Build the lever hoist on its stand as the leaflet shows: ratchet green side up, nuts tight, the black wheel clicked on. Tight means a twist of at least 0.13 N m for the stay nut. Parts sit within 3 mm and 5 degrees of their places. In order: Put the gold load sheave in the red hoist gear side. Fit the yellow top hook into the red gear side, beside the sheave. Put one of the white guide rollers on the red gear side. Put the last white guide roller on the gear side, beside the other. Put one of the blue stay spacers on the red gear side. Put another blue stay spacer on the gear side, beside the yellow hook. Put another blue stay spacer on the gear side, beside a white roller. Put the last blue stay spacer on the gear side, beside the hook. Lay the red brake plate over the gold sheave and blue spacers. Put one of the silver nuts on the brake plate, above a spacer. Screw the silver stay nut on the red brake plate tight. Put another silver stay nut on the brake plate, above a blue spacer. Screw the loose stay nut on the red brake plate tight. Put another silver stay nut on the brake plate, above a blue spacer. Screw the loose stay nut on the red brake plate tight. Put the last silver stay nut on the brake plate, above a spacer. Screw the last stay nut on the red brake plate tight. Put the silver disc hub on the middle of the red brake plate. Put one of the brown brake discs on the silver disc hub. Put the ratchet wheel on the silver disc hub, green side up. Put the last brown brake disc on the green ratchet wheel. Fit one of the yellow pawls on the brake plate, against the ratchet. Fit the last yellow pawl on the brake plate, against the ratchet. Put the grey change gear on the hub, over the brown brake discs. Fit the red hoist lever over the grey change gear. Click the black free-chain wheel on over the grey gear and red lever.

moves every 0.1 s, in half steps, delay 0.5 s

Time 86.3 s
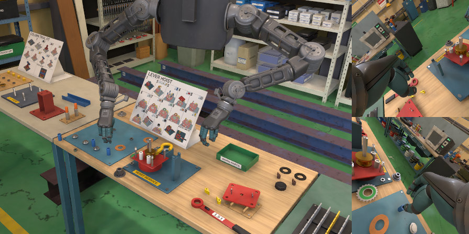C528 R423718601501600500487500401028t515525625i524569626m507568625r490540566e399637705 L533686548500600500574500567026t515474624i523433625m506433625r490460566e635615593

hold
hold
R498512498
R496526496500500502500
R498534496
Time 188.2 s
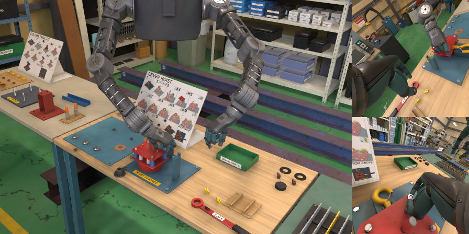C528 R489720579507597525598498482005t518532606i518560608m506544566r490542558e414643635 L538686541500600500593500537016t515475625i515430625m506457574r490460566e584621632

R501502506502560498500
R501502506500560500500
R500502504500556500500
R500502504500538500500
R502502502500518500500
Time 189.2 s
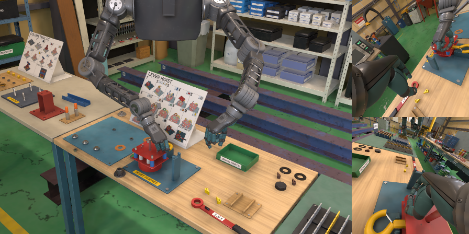C528 R488720579524597510544498410005t518533606i518560608m506545563r490543556e399653654 L538686541500600500593500537016t515475625i515430625m506457574r490460566e584621632

R502496502497470506500t500497501i500502500
R502496500493452511500t500495501i500504500
R502498498491440513500t500495501i500504499
R500500498491438513500t500498499
R500500498489436511500m500499504r500499504
R502500500487436509500m500498507r500499505
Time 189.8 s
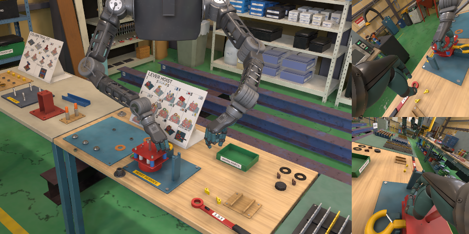C528 R488720579523597510545498411006t518533606i518561608m506545563r490543556e399653654 L538686541500600500593500537016t515475625i515430625m506457574r490460566e584621632

R502498500487438509500m500498508r500499505
R502500502487440507500m500500506r500499505
R502498500488448505500m500500504r500499505
R500500500490460503500t500505500i500496500r500499504
R500500500494474503500
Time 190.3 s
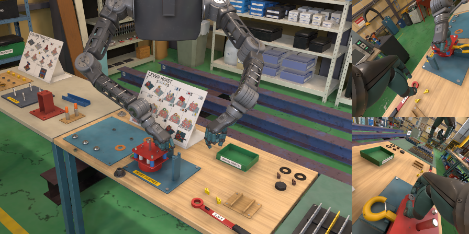C528 R488719579508599510582499442013t518528606i518566607m506545564r490542557e399645642 L538686541500600500593500537016t515475625i515430625m506457574r490460566e584621632

R500500500496486500500i500496500
R500500500498500500500i501495500
R500500500500514500500t500497500
R498502500502538500500t500499500i500499500
R498502500500562500500t500503498i500498498m500500499r500500498
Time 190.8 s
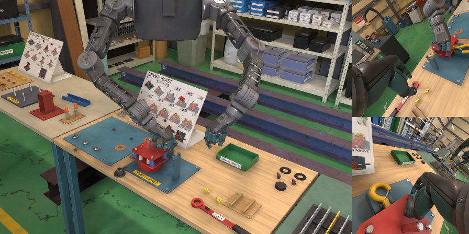C528 R488719579500600502599500486010t518529606i518565607m506543574r490540565e403641637 L538686541500600500593500537016t515475625i515430625m506457574r490460566e584621632

R496502502500574500500t501507497i501495496m500500497r500500497
R498500504500578500500i501493496r500500497e488536545
R500498502500582500500t500506498i501491496m500500497r500500497
R500498502500586500500m500500497r500500497
R500498502500598500500i502491496m500500497r500500497
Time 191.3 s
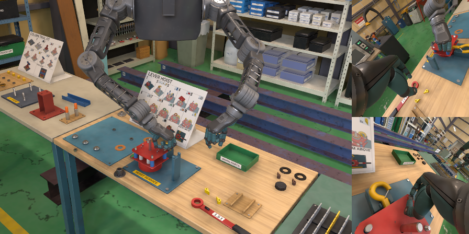C528 R488719578500600500598500480007t518530606i518560608m506543574r490540566e402642638 L539686541500600500593500537016t515475625i515430625m506457574r490460566e584621632

R500500502498612500500m500500497r500501497
R500500502498624500500m500500497r500501497e598556555
R500498502498626500500
R500498502500612502500m500500497r500501498
R500498502500590502500
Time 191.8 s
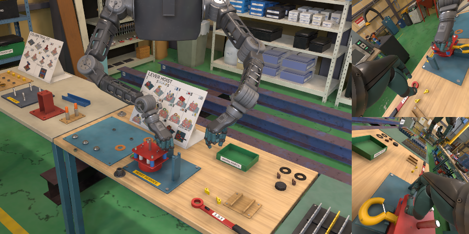C528 R488719579500600501564501423005t518533606i518561608m507543570r490540561e401651649 L538686541500600500593500537016t515475625i515430625m506457574r490460566e584621632

R500500502500560502500e564500496
R500500500500534502500i501492496m500501499r500501499
Rt500502499i500496498
R500500500500496502500t500499500i500501500m500500501r500500501
R500502500500456500500t500497501i500503500m500499501r500499501
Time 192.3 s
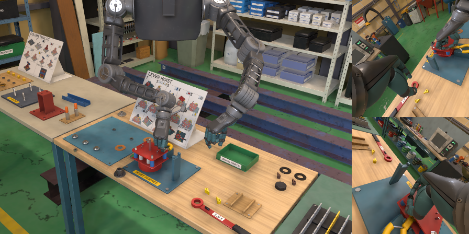C528 R488719579501600500471501404004t518533606i519560608m507543565r490542557e424663661 L538686541500600500593500536016t515475625i515430625m506457574r490460566e584621632

R500502498500412500500t500495501i500505500
R496502500500382500500t500495501i500504500e378484488
R498500500500372500500t500498500i500503500m500500503r500499503
R500500498500378500500t500500499i499502499m500500506r500499505
R502500498500388498500m500500506r500499506
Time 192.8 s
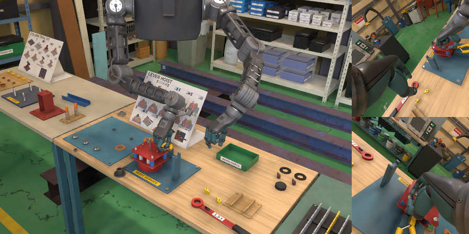C528 R488719579500600500446500416005t517532606i518560608m507544563r490543556e432662660 L538686541500600500593500537016t515475625i515430625m506457574r490460566e584621632

R504500500502398498500i499500500m500500506r500499505
R500498500502408498500r500500504
R500498498502416498500m500501503r500500502
R500498498500422498500r500500501
R502498496500426498500
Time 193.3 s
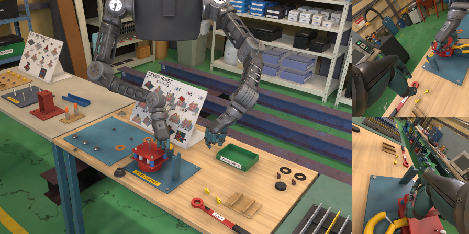C528 R487720579499600500533501406012t517527607i518566608m507543567r490541560e407657656 L538686541500600500593500537016t515475625i515430625m506457574r490460566e584621632

R502498498500432498500t500505500i501495500
R502498500502450498500
R502500502502470500500i501495500
Ri500495500
Rt500498500i500498499
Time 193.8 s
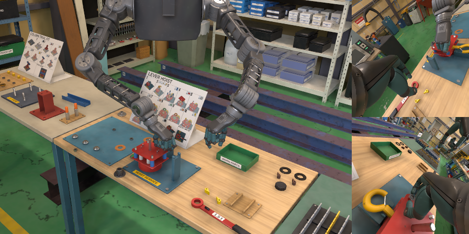C528 R488720579499600500590501456012t517528606i517566608m507544574r490540566e399644641 L538686541500600500593500537016t515475625i515430625m506457574r490460566e584621632

R500500500500500500500t500501498i500497497m500500498r500500499
Rt500505497i501494496m500500497r500500497
Rt501506497m500500497
R498500500500516500500t501507498i501492497m500500497r500500497
R498502500500544500500m500500497r500500497
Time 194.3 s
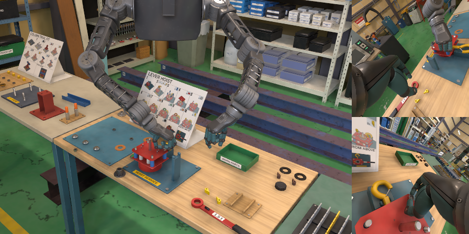C528 R488719579500600500600500492006t517532607i518561609m507544574r490540566e404641636 L538686541500600500593500537016t515475625i515430625m506457574r490460566e584621632

R496502500500568500500t500507497m500500497e469516529
R496502500500576500500m500500497r500501497
R498502502500578500500
R498502502500580500500m500500497r500501497
R498502502500584500500
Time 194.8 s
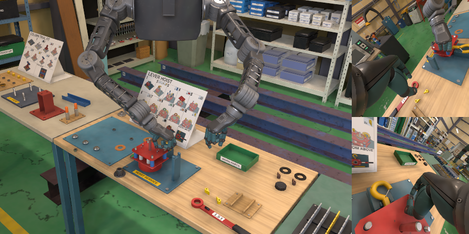C528 R488719579500600500599500485005t518532606i518560608m507544570r490540562e404641636 L538686541500600500593500537016t515475625i515430625m506457574r490460566e584621632

R498502502500596500500m500500497r500501498
R498500502500610500500
R498500502500622500500
R498500502500626500500e614542537
R498500502498614502500
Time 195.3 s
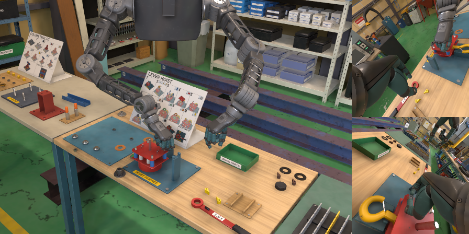C528 R488719579500600500569501428005t518533606i518560608m507544565r490541558e399648645 L538686541500600500593500537016t515475625i515430625m506457574r490460566e584621632

R498500500498594502500
R498500500500562502500
R498500500500534502500t500505498i501493496m500501500r500501500
R498500500500510502500t500502499i500497499
R498500500500490500500t500499500i500501500m500499500r500499500
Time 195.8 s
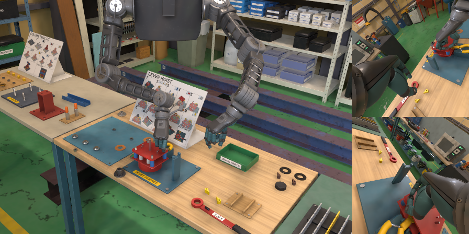C528 R488719579501600501479501402005t518533606i518561609m507544563r490542556e418662659 L539686541500600500593500537016t515475625i515430625m506457574r490460566e584621632

R498502498500448500500t500496501i500503500m500499500r500499500e440498498
R498502498500404500500t500495501i499505499
R498502498500378500500t500496500
R502500500500374500500i500503500e383462469
R504498500500380498500t500500499i500502500m500500504r500499503
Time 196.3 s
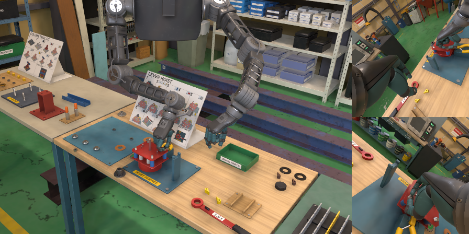C528 R488719580500600500445500416005t518533606i518560609m507545563r490543556e433663660 L539686541500600500593500537016t515475625i515430625m506457574r490460566e584621632

R502498500500390498500m500500506r500499505
R500498500502400498500m500500506r500499505
R502500500502410498500m499500506r500499506
R502498496502418498500m499500505r500499505
R502498498500422498500i500499500
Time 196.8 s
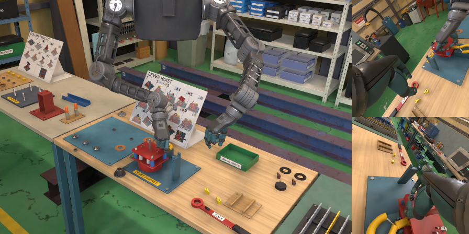C528 R488720579499600500527501404013t518527606i517566608m507544563r490542556e411659657 L538686541500600500593500537016t515475625i515430625m506457574r490460566e584621632

R502498498500426498500m500500502
R502498498500434498500t500505501i501495500
R504498500502454498500i501495500
R502498500502476498500t500504500i501495500
R500500502502498500500i500495500
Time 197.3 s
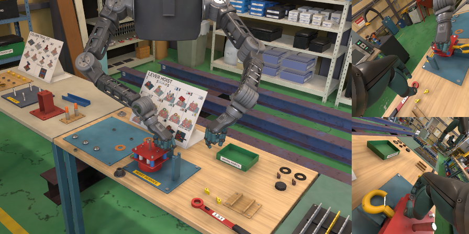C528 R488720579499600500588501452013t518528606i517567608m506543573r490540565e399645642 L538686541500600500593500537016t515475625i515430625m506457574r490460566e584621632

R500500500500516500500t500497499i500499499
R498502500500542502500t500500499i500497498m500500499r500500499e478510520
R498502500500562500500t501504498i501495497m500500497r500500497
R498500502500574500500t500506497i501493496
R498500502500578500500m500500497r500500497
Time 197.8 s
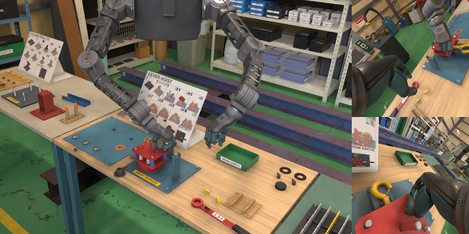C528 R488719579500600500600500491006t518532607i518562608m506543574r490540566e404640636 L538686541500600500593500537016t515475625i515430625m506457574r490460566e584621632

R498500502500582500500t500506498i501491496m500500497r500500497
R498500502498586500500m500500497
R498500502498598500500m500500497r500500497
R498500502500614500500m500500497
R498500502500624500500m500500497r500501497
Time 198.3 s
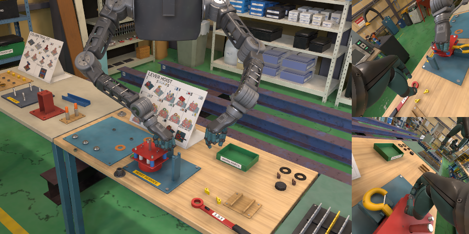C528 R488720579499600501586501449005t518532605i518561608m506543571r490540563e399643640 L538686541500600500593500537016t515475625i515430625m506457574r490460566e584621632

R498500502498626500500e616542535
R498500502498610502500i502491495m500501497
R500498502500588502500r500501499
R500498502500558502500
R500500500500532502500t500505498i501492496r500501499
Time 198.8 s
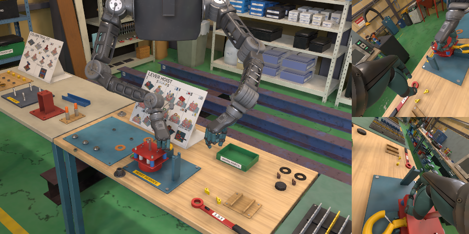C528 R488720579500600501519501402005t518533606i518561608m506544566r490540559e407657655 L538686541500600500593500537016t515475625i515430625m506457574r490460566e584621632

R500500500500510502500t500502499i500497498r500500501
R500500500500492502500t500499500i500501500r500499501
R498502500500452500500t500497501i500503500
R498502498500408500500t500495501i500505500e399494496
R498502498500380500500t500495501
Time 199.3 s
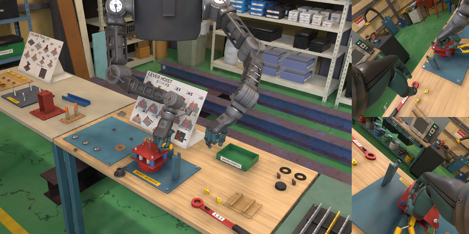C528 R488720580500600500446500416005t518533606i518560608m506545563r490542556e430663660 L538686541500600500593500537016t515475625i515430625m506457574r490460566e584621632

R500500498500372500500t500498500i500503500m500499503r500500502e378462467
R502500500500380498500t500500499m500500506r500499505
R500498500500388498500m500500506r500499506
R502498500502398498500i499500499m500500506r500500505
R502498498502410498500m500499505r500500504
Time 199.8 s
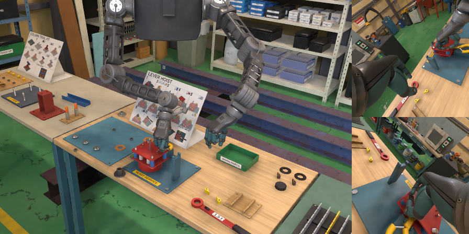C528 R487720579499600500482500402011t518529607i518564608m506545563r490541557e423662660 L538686541500600500593500537016t515475625i515430625m506457574r490460566e584621632

R500500498502420498500m500500504
R500500500502424498500m500500502
R500500498500428498500
R502498498500432498500t500505500i501495500m500500501
R504498500500450498500
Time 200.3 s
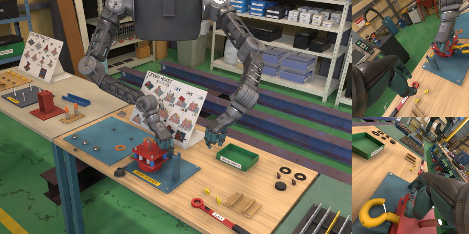C528 R488720579498600500571501430012t518528606i517566608m506544571r490540564e401651649 L538686541500600500593500537016t515475625i515430625m506457574r490460566e584621632

R504498500502470498500i501495500
R500500500t500501500i500495500
Rt500497500i499500500
Rt500500499i500498499m500500499r500500499
Rt500504498i501495497m500500497r500500497
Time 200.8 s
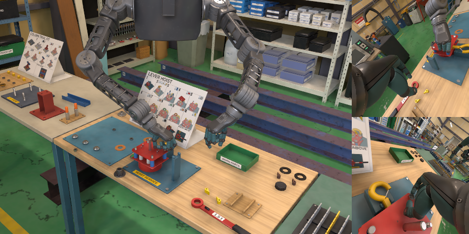C528 R488720579499600500599501484009t518530606i518564608m506543574r490540566e401641637 L538686541500600500593500537016t515475625i515430625m506457574r490460566e584621632

Rt500507497i501493496
Rt500505498m500500497r500500497
Rt501507498i502492497m500500497r500500497
R496500498m500500497
Ri501491496m500500497r500500497
Rt500506497m500500497
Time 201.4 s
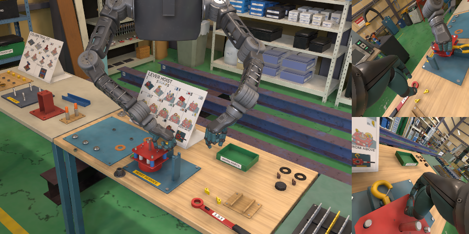C528 R488720579500600500600500492006t518531606i518561608m506543573r490540564e404640636 L538686541500600500593500537016t515475625i515430625m506457574r490460566e584621632

Rm500500497r500501497
hold
Rm500500497
R496502500500514500500m500501498r500501499
R496502500500542502500
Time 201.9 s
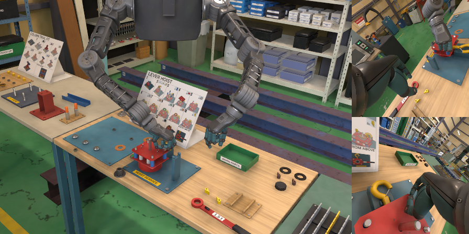C528 R488719579500600500600500492004t518533606i519560608m506544568r490540560e404640636 L539686541500600500593500537016t515475625i515430625m506457574r490460566e584621632

R494502501500566502500e468512527
R494502501500574500500m500501499r500501499
R496502502500578500500
R496502502500578500500
R496502502500582500500
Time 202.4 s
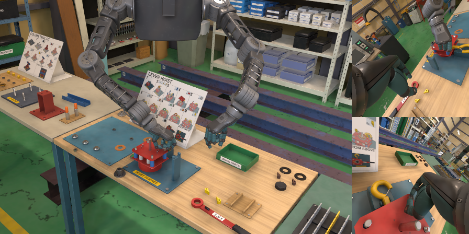C528 R488719579500600500599500489005t518533606i518560608m506544564r490541557e403640636 L539686541500600500593500537016t515475625i515430625m506457574r490460566e584621632

R496500502500594500500
R496500502500608500500
R496500502498618500500
R496500500498624500500e608544540
R498500500498616500500
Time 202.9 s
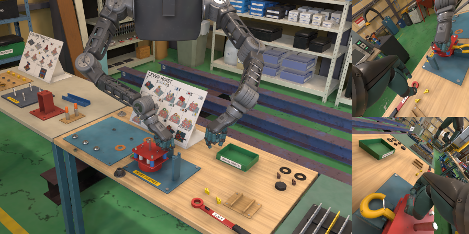C528 R488720579499600501575501434005t518533606i518561608m506545563r490543556e399646644 L539686541500600500593500537016t515475625i515430625m506457574r490460566e584621632

R498500500500600502500
R498500500500568502500
R498500500500540502500i501492496
R498500500498512500500t500503499i501496498
R498500500500496500500t500499500i500501500
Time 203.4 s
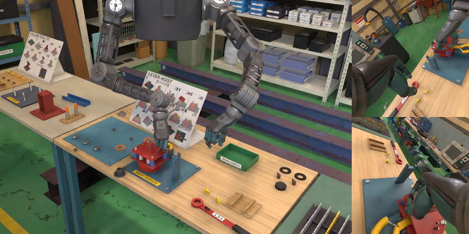C528 R487720579500600501494501400005t519533606i518560608m506545563r490543556e416661658 L539686541500600500593500537016t515475625i515430625m506457574r490460566e584621632

R498500498500456500500t500497501i499503500e449500497
R498502498500412500500t500495501i499505500
R496502498500382500500t500495500e376480484
R500500500500372500500i500503500
R504498500500378498500t500500499m500499503r500499502
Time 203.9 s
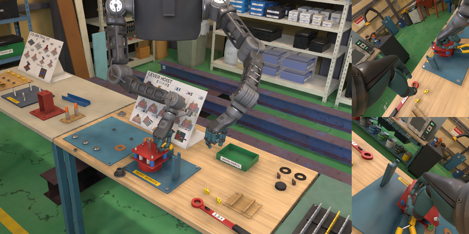C528 R487720580500600500444500417005t518532606i518560608m506545563r490543556e432662660 L539686541500600500593500537016t515475625i515430625m506457574r490460566e584621632

R504498500500388498500t499501500m500499506r500499505
R502500502500398498500i500501499r500499505
R502500500500408498500m500500506r500499506
R502500500502418498500m500500505r500499505
R502498498502424498500m500499505r500499504
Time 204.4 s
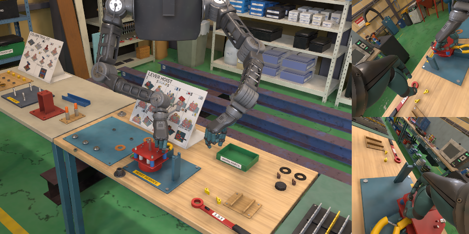C528 R487720579499600501513501401014t518526607i517565608m506545563r490543556e411659657 L538686541500600500593500537016t515475625i515430625m506457574r490460566e584621632

R502498498502426498500
R502498498502430498500t500505500i500496500r500500501
R504498500502448498500i500495500r500500501
R504498500500470498500
R500500502500492500500t500502500i501495500
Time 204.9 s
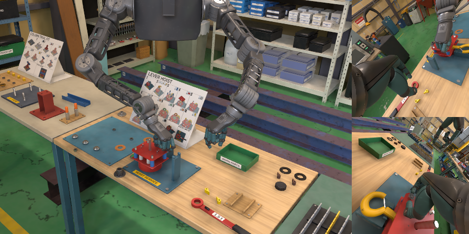C528 R487720579498600500583501444013t518527607i518567608m506544571r490541563e399645643 L538686541500600500593500537016t515475625i515430625m506457574r490460566e584621632

R500500502500508500500i500501500
R498502500500534500500t500499500i500499500
R496502502500558500500t500500498i500497498r500500499e472512525
R498502502500572500500t501503497i501493497m500500497r500500497
R498500502500576500500t501506497i502491496
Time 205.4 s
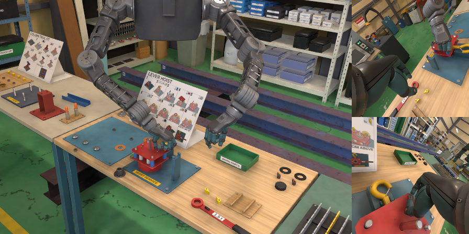C528 R488720578500600500600500490006t518532607i518563608m506543574r490540566e403640636 L538686541500600500593500537016t515475625i515430625m506457574r490460566e584621632

R498500502500578500500t501505498m500500497r500500497
R498500502500582500500t500506498i501491496m500500497r500500497
R498500502500590500500i501491496m500500497r500500497
R498498502500608500500m500500497r500500497
R498498502498620500500m500500497r500501497
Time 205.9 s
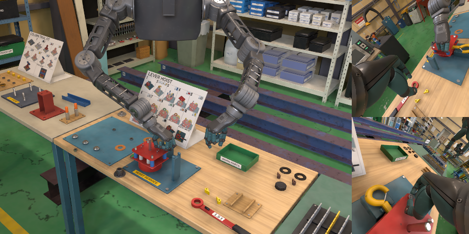C528 R488720579499600500591501458006t517532605i518562608m506543573r490540565e399642639 L539686541500600500593500537016t515475625i515430625m506457574r490460566e584621632

R500498502498626500500m500500497e608550542
R500500502498618502500
R500498500498598502500m500501497r500501498
R500498500500570502500
R500500500500542502500
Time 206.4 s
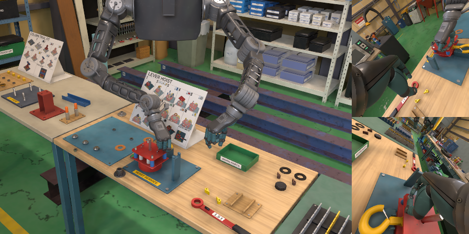C528 R487720579500600501538501407004t518533606i518561608m506543568r490540560e405655653 L538686541500600500593500537016t515475625i515430625m506457574r490460566e584621632

Rt500503499i501496498
R500500498500500500500t500501500i500499500m500500501r500500501
R500500498500470500500t500498500i500502500e463498495
R498502496500426500500t500495501i499504500
R498502498500390502500t500495500i499505500
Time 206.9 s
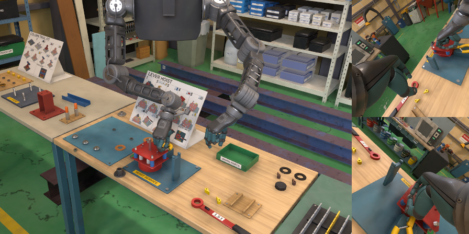C528 R487720580501600500451500413005t518533606i518561608m506544563r490542557e429662660 L539686541500600500593500537016t515475625i515430625m506457574r490460566e584621632

R498502500500374500500e377468476
R502500500500376500500m500499501r500499501
R500498498500384498500i500501499m500499505r500498504
R502500502502394498500m500499507r500499505
R500500500502406498500m500500506r500499506
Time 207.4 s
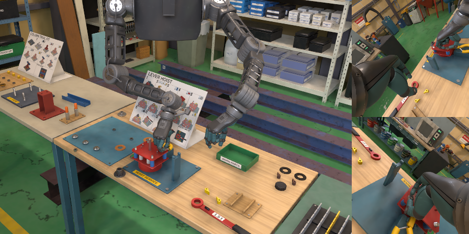C528 R488720579500600500464500407008t517530606i518563608m506544564r490542557e424662659 L539686541500600500593500537016t515475625i515430625m506457574r490460566e584621632

R500500498502416498500m500500505
R500500498502422498500r500500503
R500500498500426498500
R502498498500428498500t500501500i500499500m500501501r500500501
R504498500502442498500t500505500i500495500
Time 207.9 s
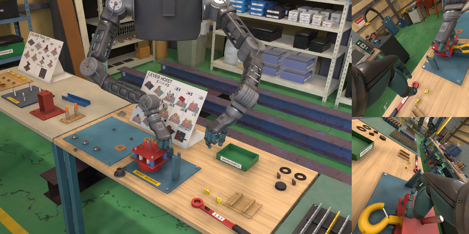C528 R488720579499600500560501420013t517527606i517567608m506543569r490540561e401651649 L538686541500600500593500537016t515475625i515430625m506457574r490460566e584621632

R504498500502464498500
R502500500500482500500i500495500
R500500500t500502500i500495500
Ri500500499
Rt500498500i500498499
